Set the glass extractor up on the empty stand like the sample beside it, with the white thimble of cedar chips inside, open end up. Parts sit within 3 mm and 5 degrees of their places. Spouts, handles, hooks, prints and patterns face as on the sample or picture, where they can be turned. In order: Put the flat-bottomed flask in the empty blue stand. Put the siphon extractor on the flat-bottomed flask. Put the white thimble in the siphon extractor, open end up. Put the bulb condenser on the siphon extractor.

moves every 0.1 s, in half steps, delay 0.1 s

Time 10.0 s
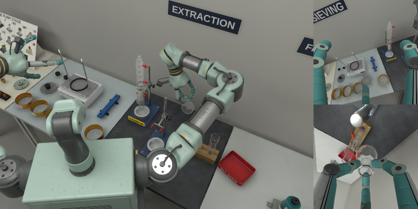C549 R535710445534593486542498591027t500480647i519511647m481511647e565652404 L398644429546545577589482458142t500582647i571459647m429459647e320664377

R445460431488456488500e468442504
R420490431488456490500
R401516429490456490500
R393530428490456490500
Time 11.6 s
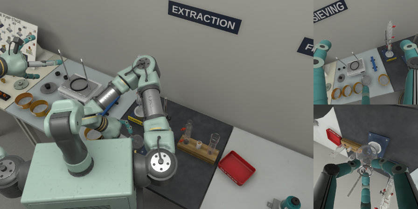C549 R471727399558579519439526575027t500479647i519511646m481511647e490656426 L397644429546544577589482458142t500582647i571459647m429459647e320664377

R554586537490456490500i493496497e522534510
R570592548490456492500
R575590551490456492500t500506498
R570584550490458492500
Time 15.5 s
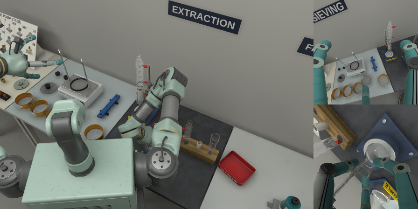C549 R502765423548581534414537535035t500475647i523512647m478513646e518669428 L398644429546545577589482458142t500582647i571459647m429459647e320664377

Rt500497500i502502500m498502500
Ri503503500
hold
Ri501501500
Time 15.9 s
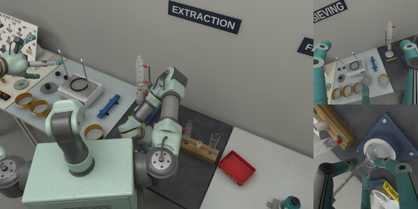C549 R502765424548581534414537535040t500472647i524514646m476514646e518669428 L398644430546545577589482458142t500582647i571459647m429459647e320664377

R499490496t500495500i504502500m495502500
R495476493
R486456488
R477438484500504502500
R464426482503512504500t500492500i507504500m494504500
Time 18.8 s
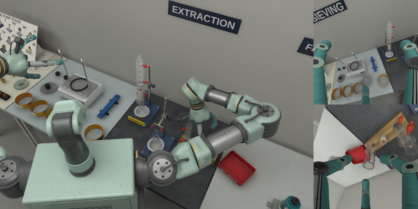C549 R557728412529595486529506596065t500459647i535520646m465520647e590660371 L398644430546545577589482458142t500582647i571459647m429459647e320664377

R567528512505530505500
R544518508505520503500
R521506504502510502500
hold
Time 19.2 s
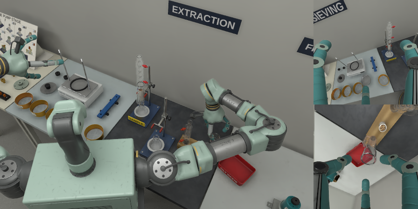C549 R571735415521596484548504588065t500459647i535520646m465520647e593666364 L399644430546545577589482458142t500582647i571459647m429459647e320664377

hold
hold
hold
hold
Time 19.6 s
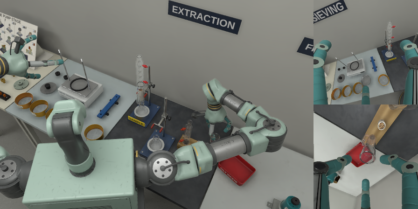C549 R571735415521596484549504587065t500459647i535520646m465520647e593666364 L398644430546545577589482458142t500582647i571459647m429459647e320664377

R495496497
hold
hold
hold
R500508498
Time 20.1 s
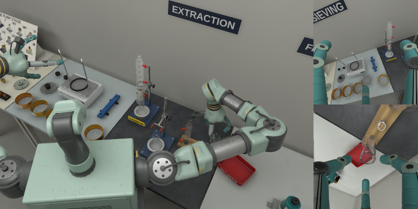C549 R571735415521596484548504587065t500459647i535520646m465520647e593666364 L398644430546545577589482458142t500582647i571459647m429459647e320664377

R502524498
R503540495
R503548495t500504500i497498500m504498500
R504546497t500503499m504498499
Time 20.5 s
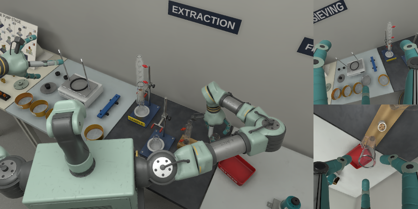C549 R571740415521596484548504587065t500459647i535520646m465520647e593667365 L398644430546545577589482458142t500582647i571459647m429459647e320664377

R502540498t500508499i490494498m510494498
R502530498t500502500i498499500m502499500
R499520496t500507499i492495498m508495498
Rt500499501i502501501m497502501
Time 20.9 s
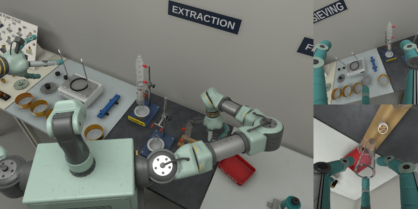C549 R572747415521596484548504587052t500465646i529517646m471517646e592668366 L398644430546545577589482458142t500582647i571459647m429459647e320664377

R499502496
hold
Rt500504500i497498501m503498501
Rt500505500i496498500m504498500
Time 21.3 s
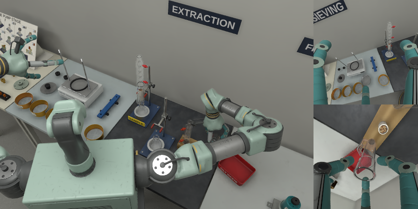C549 R572748415521596484548504587054t500465647i530517647m469518646e592669366 L398644430546545577589482458142t500582647i571459647m429459647e320664377

Rt500505500i496497500
Rt500505500i495497500m505497500
Rt500505500
Rt500505500i495498500m504498500
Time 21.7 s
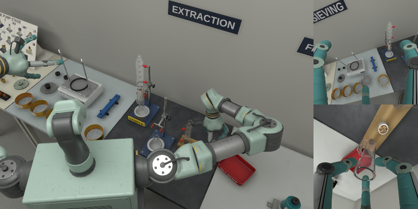C549 R572748415521596484548504587042t500472647i525514647m474515647e592669366 L398644430546545577589482458142t500582647i571459647m429459647e320664377

Rt500503499i496498499m503498499
Rt500508496i489493495m511494495
Rt500514494i482489491m518490492
Rt500516494i480488490m520489491
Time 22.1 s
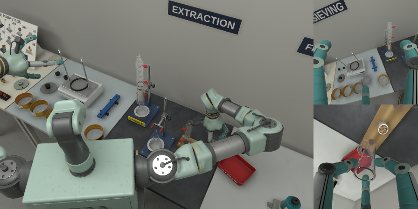C549 R572748415521596484548504587039t500473646i524514647m476514646e592669366 L398644430546545577589482458142t500582647i571459647m429459647e320664377

R498494498t500515494i481489491m519489491
R498484498
R498472498
R500456498
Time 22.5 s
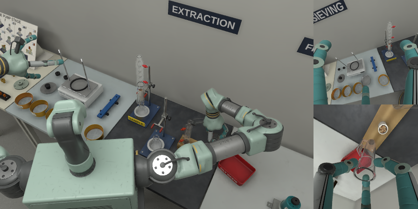C549 R572746415521596484548504587038t500474646i523513646m477514646e592669365 L398644430546545577589482458142t500582647i571459647m429459647e320664377

R497444496
R487432496
R473424497
R451418499m517488492
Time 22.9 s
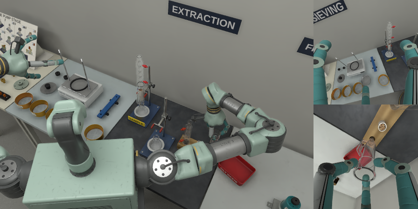C549 R570736415521597484549504587038t500474646i523513646m477514646e593667364 L399644429546545577589482458142t500582647i571459647m429459647e320664377

R433416500
R419412501500498500500
R411412500
R408410499500498502500
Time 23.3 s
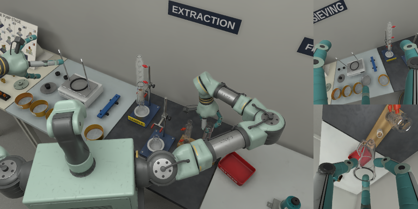C549 R557721415521597485548504588038t500474646i523513646m476514646e590660370 L398644430546545577589482458142t500582647i571459647m429459647e320664377

R406412499
R407414501500500502500
R403422506500500502500
R397432513
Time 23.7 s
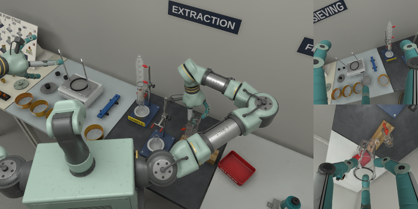C549 R540706416520597485547503588038t500474646i523513646m476514646e583650380 L398644430546545577589482458142t500582647i571459647m429459647e320664377

R391444518500498502500
R386452523e424468587
R384460523e422478585
R389470525501500504500e419484580
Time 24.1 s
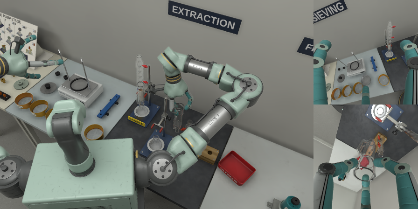C549 R523698419520597486546504589038t500474646i523513646m476514646e574644391 L398644430545545577589482458142t500582647i571459647m429459647e320664377

R394482523e419484570
R414494520e431492557
R433504512
R463504507502498502500
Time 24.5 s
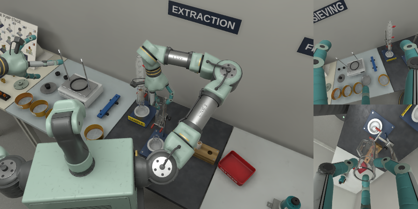C549 R503696424519597486546504589038t500474646i523513646m476514646e558641406 L398644430546545577589482458142t500582647i571459647m429459647e320664377

hold
hold
R504498497
hold
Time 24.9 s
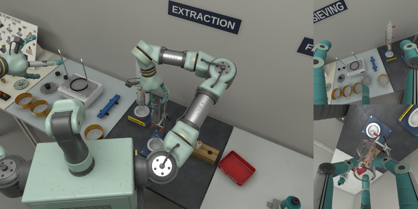C549 R501696425519597487546504589038t500474646i523513646m476514646e556641407 L398644430546545577589482458142t500582647i571459647m429459647e320664377

hold
hold
R502498500
R504498499
hold
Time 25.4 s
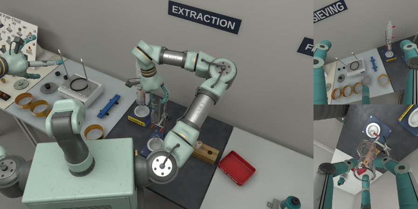C549 R501696425519597487546504589038t500474646i523513646m476514646e556641407 L398644430546545577589482458142t500582647i571459647m429459647e320664377

hold
hold
hold
R501508496500502500500
R503522495498504500500
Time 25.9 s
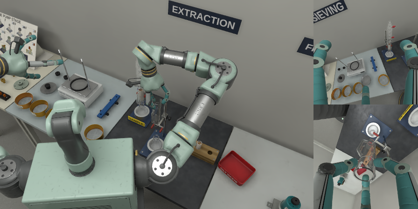C549 R502696425519597487546504589038t500474646i523513646m476514646e556641407 L398644430546545577589482458142t500582647i571459647m429459647e320664377

R504542497
R504554497498502500500
R502562498
R501564496
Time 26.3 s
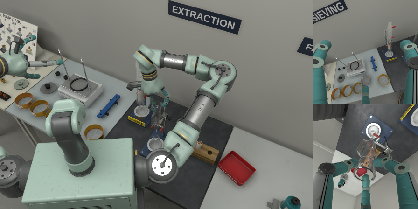C549 R502704425518597485547505588038t500474646i523513646m476514646e557648409 L398644430546545577589482458142t500582647i571459647m429459647e320664377

R502560498
R501554496
R502548498
R502542498
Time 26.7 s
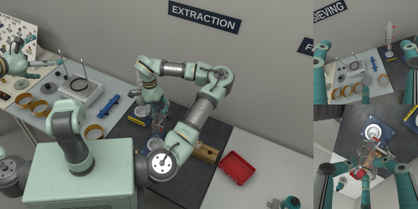C549 R502715425518597485547505588038t500474646i523513646m476514646e558654410 L398644430546545577589482458142t500582647i571459647m429459647e320664377

R502536498
R500532498
R500530498
R499528496
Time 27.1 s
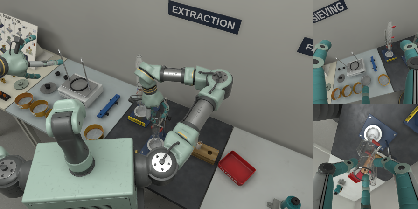C549 R502722425518597485547505588038t500474646i523513646m476514646e558657411 L398644430546545577589482458142t500582647i571459647m429459647e320664377

R501526496
R502520498
R502516498
R502510498
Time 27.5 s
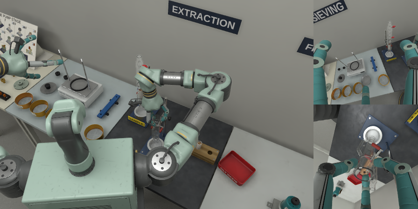C549 R502727425518597485547505588038t500474646i523513646m476514646e558661412 L398644430546545577589482458142t500582647i571459647m429459647e320664377

R502504498m517487492
hold
hold
Rt500508497i491494496m509494496
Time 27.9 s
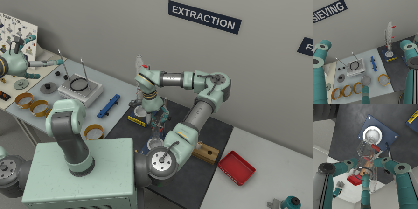C549 R502728425518597485547505588038t500474646i523513646m476514646e558662412 L398644430546545577589482458142t500582647i571459647m429459647e320664377

Rt500501500i500500501m501500500
Rt500499500i501501500m499501500
Rt500498500i502501500m498501500
Rt500496500i503502500m497502500
Rt500495500i505503500m496502500
Rm497502500
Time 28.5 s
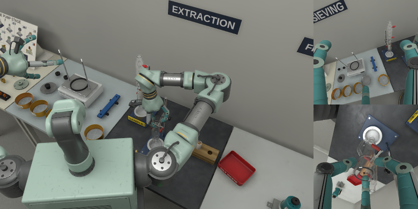C549 R502728425518597485547505588047t500469647i527515647m472516646e558662412 L398644430546545577589482458142t500582647i571459647m429459647e320664377

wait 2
R500498498
R500490498t500495500i504502500m496502500
R500474498
R500454500500502500500
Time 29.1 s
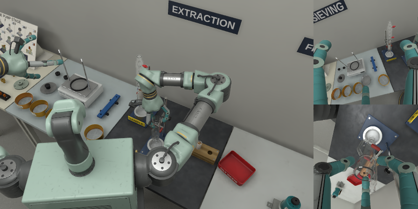C549 R502728425518597485547505588056t500464647i531518647m469518646e558661412 L398644430546545577589482458142t500582647i571459647m429459647e320664377

R502436500500504500500
R509430494500510500500t500505500i495497500m504498500
R522432488502518500500i495497500
R538442483504530499500t500505500
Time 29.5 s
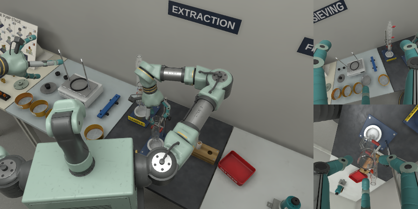C549 R502719425518597485549505587059t500462647i533519647m468519646e558656410 L398644430546545577589482458142t500582647i571459647m429459647e320664377

R549452479504538499500t500505500i495497500m504498500
R557466479504544499500t500504500m504498500
R562478483504546497500t500502500i497499499m502499500
R565494490504546497500t500507498i491495497m508495498
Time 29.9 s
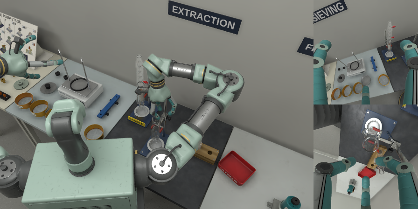C549 R510710422515598484566503575046t500469647i527515647m473516646e566652403 L398644429546545577589482458142t500582647i571459647m429459647e320664377

R565508500506546497500t500502499i497498499m502499499
R566520506506546497500t500506498i493496498m507496498
R567526508506546497500t500497501i504502501m498501501
R567528510504546499500
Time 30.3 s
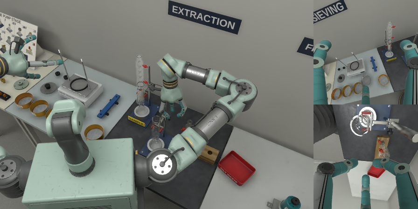C549 R523711422511598483587499549033t500474645i520512645m478513645e577656392 L398644430546545577589482458142t500582647i571459647m429459647e320664377

R567528510506546499500i505503502
R567528510506546499500m498501501
R567528510506546497500
R567528510506546497500
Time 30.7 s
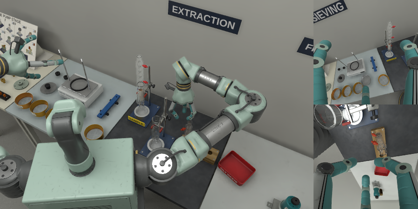C549 R533716424507598483597498526041t500471646i525514647m476514646e582660386 L398644430546545577589482458142t500582647i571459647m429459647e320664377

R567528510506546497500
R565528510506546499500
R565526510506546499500
R567526508506546499500
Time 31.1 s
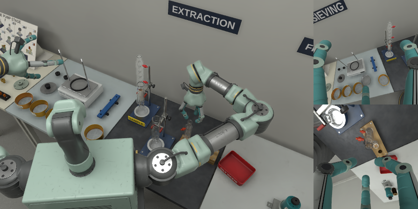C549 R547722426502599485600497493042t500471646i525515647m475514647e587665377 L398644430546545577589482458142t500582647i571459647m429459647e320664377

R567526508506546497500
R567526508506546497500
R565526510506546497500
R561528509506546499500
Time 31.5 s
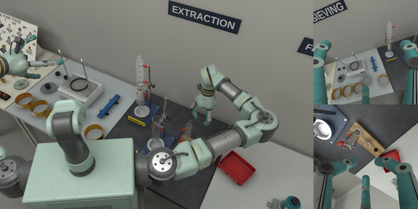C549 R557727428500599487595496469042t500471646i525515647m475514647e590668373 L398644430546545577589482458142t500582647i571459647m429459647e320664377

R552532507506546499500
R536536499506546499500
R519542492506546497500
R497550486506546497500
